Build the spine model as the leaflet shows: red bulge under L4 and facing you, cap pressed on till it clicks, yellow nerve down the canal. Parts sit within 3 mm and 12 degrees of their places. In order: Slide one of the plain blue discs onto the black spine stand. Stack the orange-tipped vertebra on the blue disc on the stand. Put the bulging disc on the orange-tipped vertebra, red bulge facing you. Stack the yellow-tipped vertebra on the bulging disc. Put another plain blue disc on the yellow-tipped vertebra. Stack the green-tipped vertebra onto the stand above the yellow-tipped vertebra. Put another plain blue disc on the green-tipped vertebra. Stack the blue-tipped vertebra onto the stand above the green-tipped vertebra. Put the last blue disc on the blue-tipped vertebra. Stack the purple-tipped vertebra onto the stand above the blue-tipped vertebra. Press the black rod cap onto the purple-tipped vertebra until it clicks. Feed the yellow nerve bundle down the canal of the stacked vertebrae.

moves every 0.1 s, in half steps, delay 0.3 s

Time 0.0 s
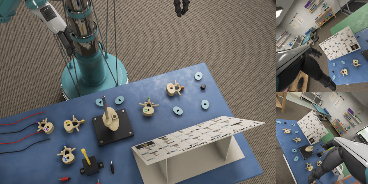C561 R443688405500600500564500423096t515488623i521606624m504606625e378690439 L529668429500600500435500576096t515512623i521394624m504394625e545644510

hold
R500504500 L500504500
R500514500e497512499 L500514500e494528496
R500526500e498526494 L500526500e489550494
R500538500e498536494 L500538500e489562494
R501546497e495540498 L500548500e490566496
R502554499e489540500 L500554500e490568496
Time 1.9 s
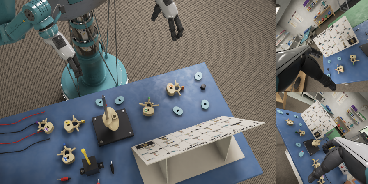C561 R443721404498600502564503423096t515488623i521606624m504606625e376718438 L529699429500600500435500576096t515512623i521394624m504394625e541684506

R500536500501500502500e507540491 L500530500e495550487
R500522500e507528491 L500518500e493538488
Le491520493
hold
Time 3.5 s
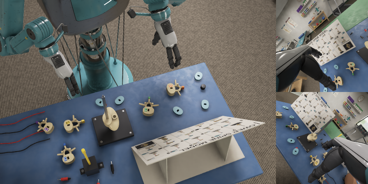C561 R440732392498600504552504415096t515488623i521606624m504606625e378730435 L528708403500600500448500585096t515512623i521394624m504394625e547701480

B535505456
B523504471
B509502488
hold
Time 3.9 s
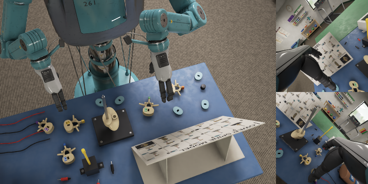C561 R433732378498600504535505407096t515488623i521606624m504606625e380730431 L522708373500600500464500593096t515512623i521394624m504394625e554701443

hold
hold
hold
hold
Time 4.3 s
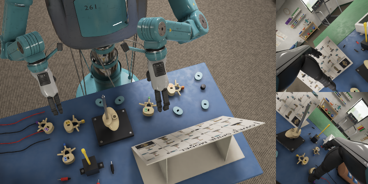C561 R431732376499600504532505405096t515488623i521606624m504606625e381730430 L520708368500600500468500595096t515512623i521394624m504394625e555701433

hold
hold
Li499500500m500505500
Li497500500m500529496
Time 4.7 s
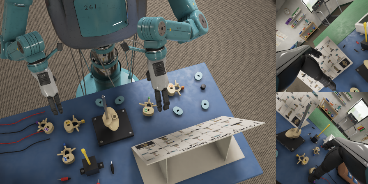C561 R431732376498600504532505405096t515488623i521606624m504606625e381730430 L520708368500600500468500595096t515512623i521394624m504394625e555701434

Li496500500m501553477
Li496500500m502551460
Li497500500m501530456
hold
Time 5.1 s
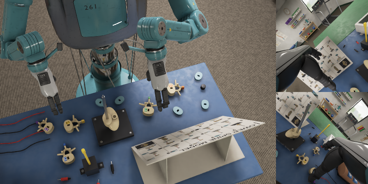C561 R431732376498600504532505405096t515488623i521606624m504606625e381730430 L520708368500600500468500595093t515512623i519394624m504414623e555701433

hold
hold
R508510499501504497500t500502501i500498501m500498500 L495512509499506503500t500498501i500503501
R519522499500508496500t500507501i500493501m500492500 L490528517498512505500t500493501i500508501
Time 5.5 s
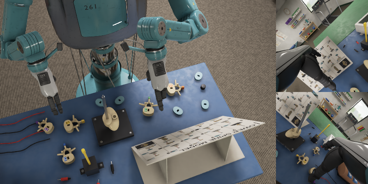C561 R431732376499600504532505405096t515488623i521606624m504606625e381730430 L520708368500600500468500595072t515512623i516395624m506456578e555701433

R534538503501512491500t500511501i500489501m500488500 L484550529498520510500t500488501i500513501
R545552509502518488500t500512500i500487500m500488500 L478566540497528512500t500487501
R551564518500524485500t500512500i500489500m500488500 L473578548497532514500i500506499
R553568528499526483500t500512500i500489500m500488500 L471582549498534516500i500500499
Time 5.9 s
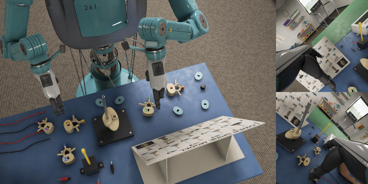C561 R434736376501600505528504404093t515493624i521600626m504601625e382731432 L518712370497600499474500596064t515509624i516403626m506457575e556704436

R551570539499526481500t500507500i500490500m500489500 L471584549501534517500t500497498i500503499
R550570546499526481500t500506500i500496500m500495500e521508591 L470584547501534517500t500499499
R547568550499526481500t500504500i500497500m500497500e504498576 L467582546503536516500t500496500i500503500
R544566553497526482500t500504500i500498500e491492562 L467582544502536514500i500504500m500500499
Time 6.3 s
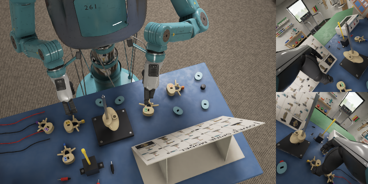C561 R445749380514599504511503401062t515508624i521585626m504585625e389736444 L512729380486599499497500600048t515497625i516411626m506457575e561715451

R539562551496524484500t500511499i500492499m500496499e490490554 L464582539504536514500t500492500i500509500m501500497
R535554548496520486500t500502500i500498500m500499500e494492544 L464580537504536514500t500499500i500501500m501500500
R526540537497516488500t500498500i500502500e494494526 L461578532505536511500i500497500m500500501
R516526523499510492500e496496517 L457574527504536509500
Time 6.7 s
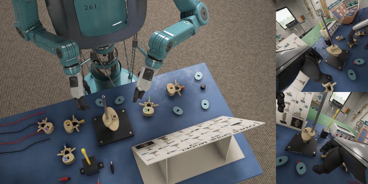C561 R456764391527596499492501400052t515513624i521580625m504581625e391736461 L504747391476597506524500597041t516493625i516416625m506457574e564721465

R507514510e499498509 L453566518503534507500
R502504504499502498500e502500504 L454558509502532506500
R500500500 L464542502501526502500
L474526500500518500500
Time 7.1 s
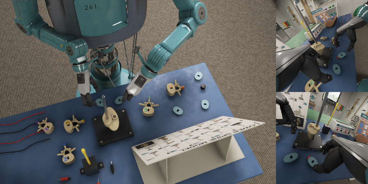C561 R461771397533594494482500402050t515515624i521579625m504580625e390735468 L497762397472595515547500589041t515492625i516415625m506457574e563724470

L487512499
L496504500500502500500
hold
hold
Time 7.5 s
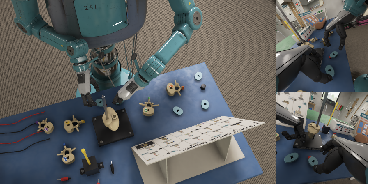C561 R461772398534594493482499402051t515514624i521580625m504580625e390735468 L488771398474594522563500577041t515492625i516415625m506457575e558725465

hold
Ri500501500m500499500
Rt500494501i499508501m500489495
Rt500485501i497516501m501474481
Rt500478500i495521499m501468462
Rt500481498i495516498m501479459
Ri498509498m501491472
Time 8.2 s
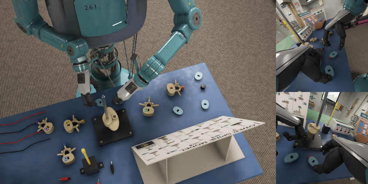C561 R461772397534594493482500402052t515512624i521583626m504576624e390735468 L488772398474594522564500577041t515492625i516415625m506457575e558725465

Ri499503499
Rm501499495
hold
Rt500505501i499495501 L500508500i500502500
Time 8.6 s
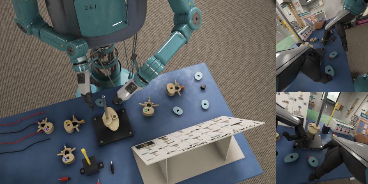C561 R461772397534594493482500402071t515489623i516605624m506545579e390735468 L488772398474594522564500577041t515492625i516415625m506457575e558725465

Rt500511501i499489501 L496520502t500496500i500506500m500500499
Rt500513501i500488501 L494530502t500499500i500502500m500500499
Rt500513500i500488500 L494538500t500497500i500503500
Rt500512500i500488500 L494538502i500499500m500500501
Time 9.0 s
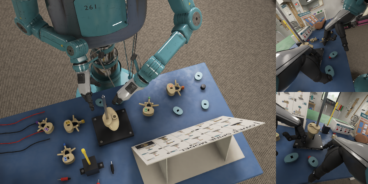C561 R461772397534594493482500402069t515489623i515603624m507544574e390735468 L488772398474594521563500577041t516492625i516415625m506457575e558725465

Ri500494500 L495532504t500499500m500500501
Rt500506500i500495500m500500499 L497520503
Rt500501500i500498500m499500500 L498508501
Ri500499500
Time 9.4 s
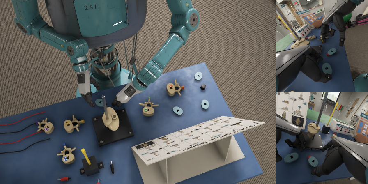C561 R461772397534594493482500402045t515506624i515587625m507544574e390735468 L487780399474594522564500577037t515489625i516419625m506457574e555727465

Rt500505500i500495500m500500499
Rt500501500i500498500m501500500 L500500500t500495500i500506500
Rt500502500i500498500 Lt500490500i500511500
Rt501507499i501493499m500500499 Lt500499500i500501500
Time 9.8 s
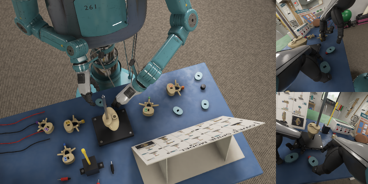C561 R461772397534594493482500402038t515510624i515583625m506544574e390735468 L486782399474594522564500577037t515489625i516418625m506457575e554728466

Rt500501500i500498500m500500501 Lt500495500i500504500m500500499
Ri500502500 Lt500491499i500509499m500500497
Rm500500501 Lt501487498i501513498
Rt500499500 Lm500500497
